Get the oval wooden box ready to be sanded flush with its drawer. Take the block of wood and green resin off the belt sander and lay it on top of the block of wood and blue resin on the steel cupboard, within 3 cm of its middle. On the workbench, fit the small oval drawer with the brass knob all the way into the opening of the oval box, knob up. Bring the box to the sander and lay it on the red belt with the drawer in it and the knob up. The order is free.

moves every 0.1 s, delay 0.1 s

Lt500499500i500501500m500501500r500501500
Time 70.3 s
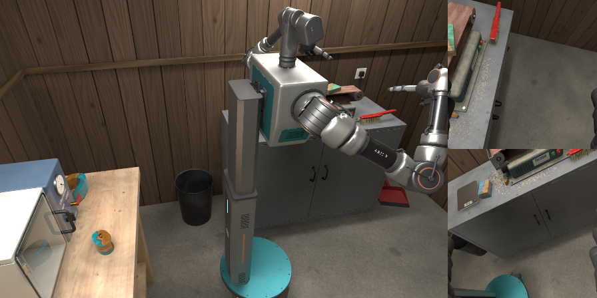C534 R687623531488554583596527496126t500425645i523574647m500574647r477574647e657654436 L629617644580558515527487405126t500576645i523426647m500426647r477426647e542637685

L504504505500500501500t500495500i500505500m500505500r500505500
L509509514500499502500i500505500m500505500r500505500
L516515524499498503500t500495500i500505500m500505500r500505500
L522519533499498504500t500496500i500504500m500504500r500504500
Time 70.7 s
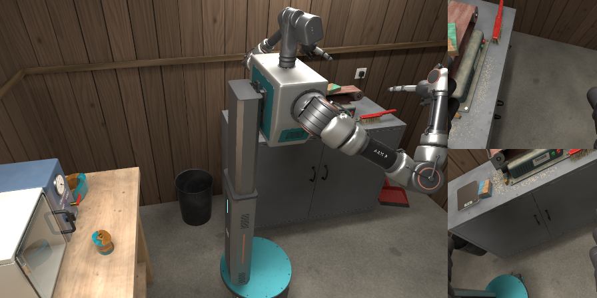C534 R687623530488554583596527496126t500425645i523574647m500574647r477574647e657654436 L633621649578561515529487405121t500571645i523432647m500432647r477432647e542641683

L526522539499497506500t500497501i500502500m500502500r500502500
L527523541499497507500t500487504i500507502m500507502r500507502
L527522541499496507500t500499500i500501500m500501500r500501500
L528522541499496508500t500491502i500505501m500505501r500505501
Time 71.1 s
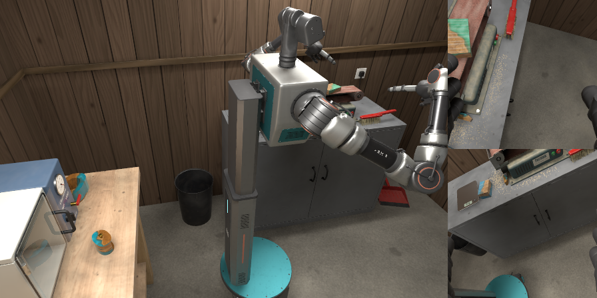C534 R687623531488554583596527496126t500425645i523574647m500574647r477574647e657654436 L645632667570569517534488407109t500563647i523437648m500437648r477437648e542639684

L524518536499496507500t500504498i500497499m500497499r500497499
L517513527499497505500t500504498i500497499m500497499r500497499
L513510520499498504500
L512510519500498504500e502471504
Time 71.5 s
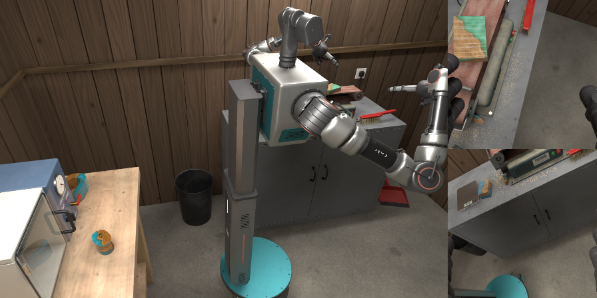C534 R688623531488554583596527496126t500425645i523574647m500574647r477574647e657654436 L654639680562576518539490408114t500566646i523435647m500435647r477435647e543627686

L514512523500497504500e513493502
L518516530499496506500e528520500
L523521534498496508500
L526525537498496509500
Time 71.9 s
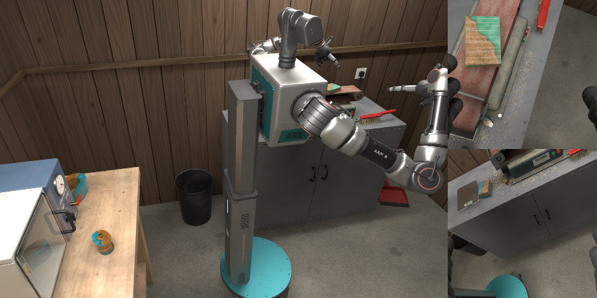C534 R687623531489554583596527496126t500425645i523574647m500574647r477574647e657654436 L661646693554582520544492411115t500567645i523434647m500434647r477434647e554631686

L526528538499496509500
L524531536499496509500
L522533535499496509500
L520535533500496508500
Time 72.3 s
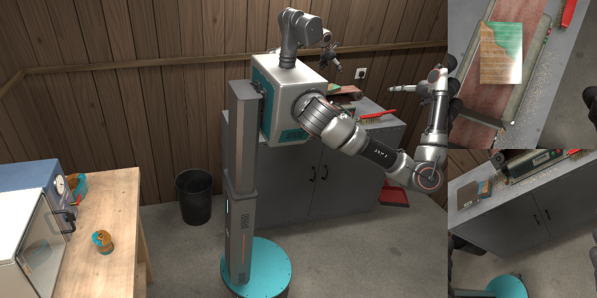C534 R687623531488555583596527496126t500425645i523574647m500574647r477574647e657654436 L671658707542589519549496413116t500567645i523434647m500434647r477434647e568637684

L518535529500496506500
L513529522500497504500
L508521514500498503500
L502511507
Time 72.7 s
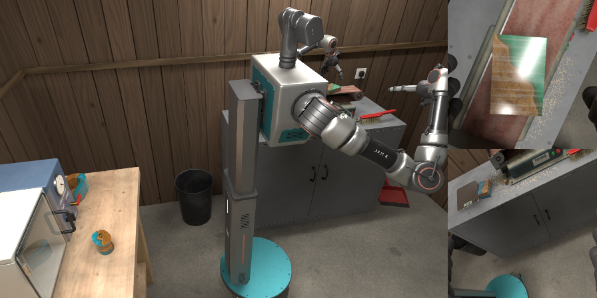C534 R688623531488555583596527496126t500425645i523574647m500574647r477574647e657654436 L678672719533592520553499415116t500567645i523434647m500434647r477434647e584639679

hold
hold
hold
L500512500t500497500i500502500m500502500r500502500
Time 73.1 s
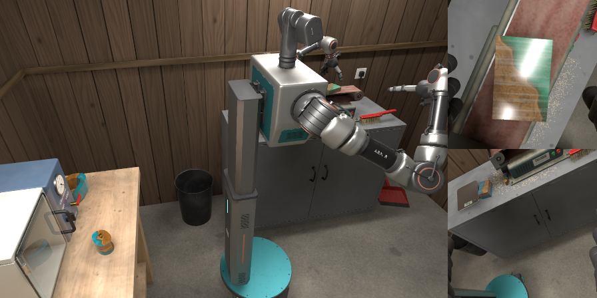C534 R687623531488554583596527496126t500425645i523574647m500574647r477574647e657654436 L678673719533592520553500415116t500567645i523434647m500434647r477434647e584640678

L500524499t500494500i500505500m500505500r500505500
L499534499501499499500t500495500
L499539499i500504500m500504500r500504500
L499533499500500500500i500504500m500504500r500504500
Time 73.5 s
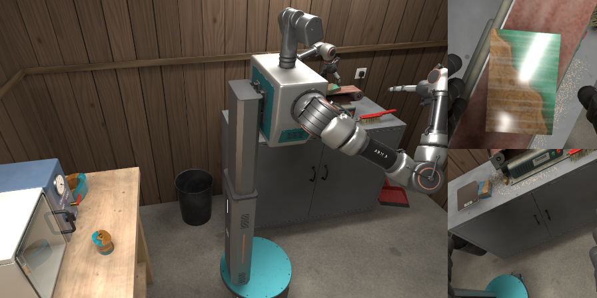C534 R687623531488554583596527496126t500425645i523574647m500574647r477574647e657654436 L678687719533592522554500416105t500562645i523439647m500439647r477439647e581645678

L499522499t500499500
L500511499i500499500m500499500r500499500
Lt500494501i500504501m500504501r500504501
Lt500485501i500509501m500509501r500509501
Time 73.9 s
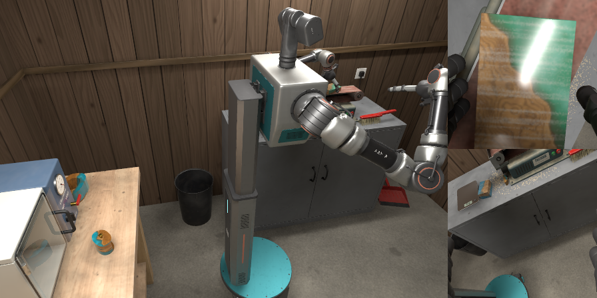C534 R687623531488554583596527496126t500425645i523574647m500574647r477574647e657654436 L678693718533592521554500416102t500560645i523441647m500441647r477441647e581647677

Lt500478501i500513501m500513501r500513501
Lt500485500i500508500m500508500r500510500
L500501500t500480498i500511500m500511500r500514500
Lt500479497i500511499m500511499r500514500
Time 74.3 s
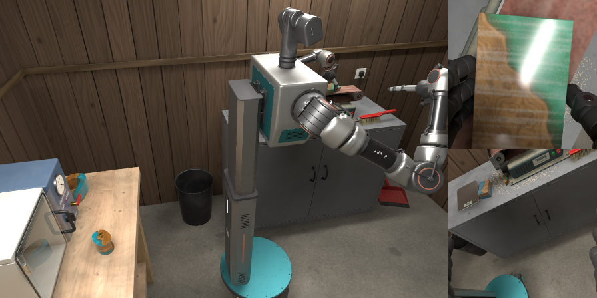C534 R687623531488554583596527496126t500425645i523574647m500574647r477574647e657654436 L678693718533592521554501416076t500545646i523452648m500452648r477450647e581647677

Lt500476495i500516498m500516498r500516499
L500500501t500474494i500518498m500518498r500517499
L500492500t500472494i500519498m500519498r500518499e501500499
L501481500t500471494
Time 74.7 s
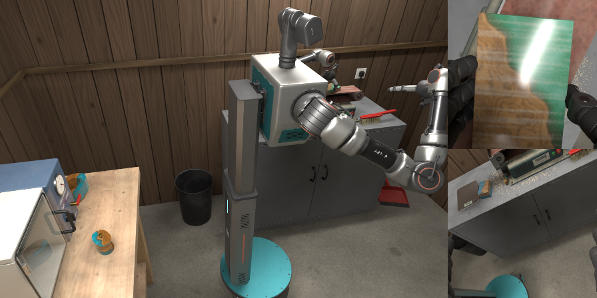C534 R687623531488554583596527496126t500425645i523574647m500574647r477574647e657654436 L678692719533592521554500416074t500545646i523454647m500454647r477453647e581647677

L500470499r500516499
L499463499
L499467500
L500477500
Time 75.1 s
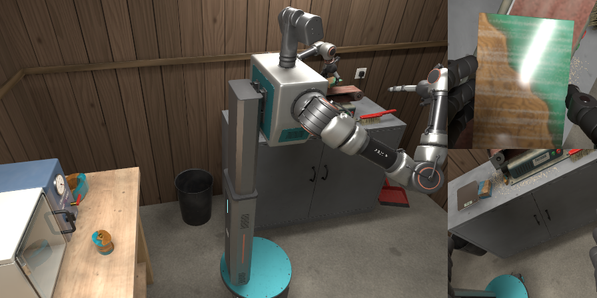C534 R687623531488554583596527496126t500425645i523574647m500574647r477574647e657654436 L678678719533592521554500416074t500545645i523454647m500454647r477453647e582642678

L500489500
hold
hold
hold
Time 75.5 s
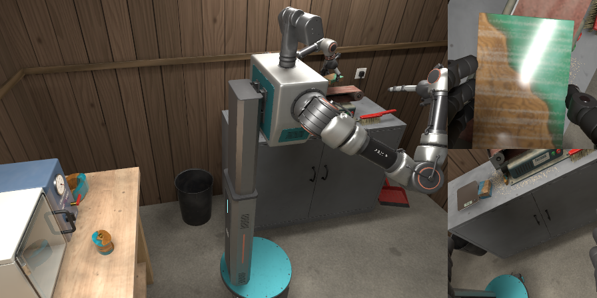C534 R688623531488554583596527496126t500425645i523574647m500574647r477574647e657654436 L678676719533592521554500416074t500545645i523454647m500454647r477453647e582641679

L489498496500498500500
L477497492500496500500
L465496489500494499500
L455495486500492499500e452496511
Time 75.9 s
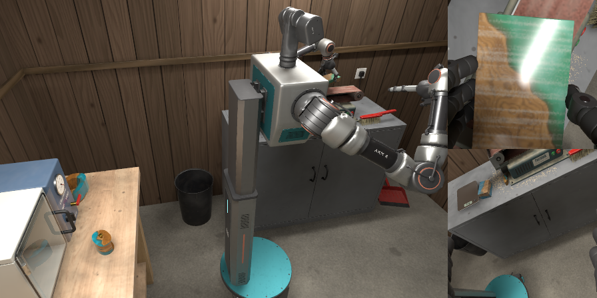C534 R688624531488554583596527496126t500425645i523574647m500574647r477574647e657654436 L669675716532592523559500419074t500545645i523454647m500454647r477453647e571641682

L450495484499490500500e448489510
L449496483499488500500e447474510
L450498482499486500500e448456509
L450499481499485500500
